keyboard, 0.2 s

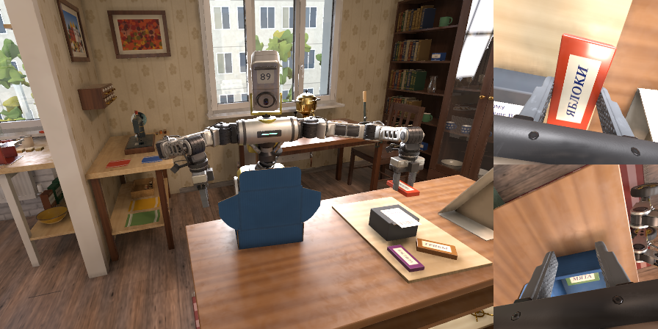R -169 473 896, 9 100 1, -14 0 99, 50. L 600 501 1004, 0 100 0, 98 0 18, 54. Base. Camera 636, -1 36 93, 100 4 0

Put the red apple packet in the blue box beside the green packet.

L> a52 s9 x10
